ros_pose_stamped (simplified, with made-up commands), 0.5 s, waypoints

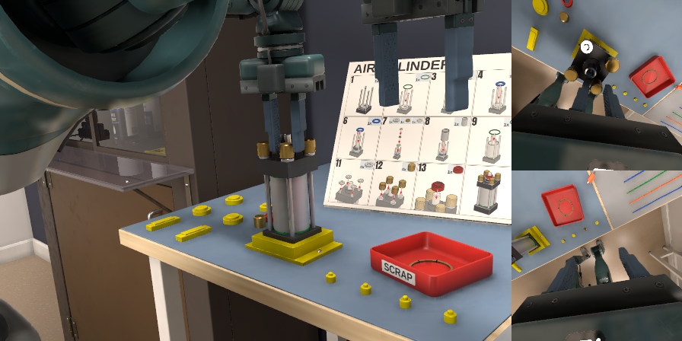R 361 -248 251, 1 0 -100, -23 -97 0, 78. L 425 5 173, 1 1 -100, 33 -94 -1, 26. Base. Camera -113 -530 310, 65 73 -22, 73 -68 -8
right_pose: {position: {x: 0.3614, y: -0.2476, z: 0.2509}, orientation: {x: 0.993, y: -0.118, z: 0.005, w: 0.002}}
right_gripper: {position: 0.0777}
left_pose: {position: {x: 0.4255, y: 0.0053, z: 0.1735}, orientation: {x: -0.986, y: -0.167, z: -0.004, w: 0.003}}
left_gripper: {position: 0.0261}
base: {forward: 0.0000, left: 0.0000, turn_left: 0.000}

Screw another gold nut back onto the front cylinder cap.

right_pose: {position: {x: 0.3615, y: -0.2474, z: 0.2510}, orientation: {x: 0.993, y: -0.118, z: 0.005, w: 0.002}}
left_pose: {position: {x: 0.4251, y: 0.0053, z: 0.1734}, orientation: {x: -0.744, y: -0.668, z: -0.004, w: 0.003}}
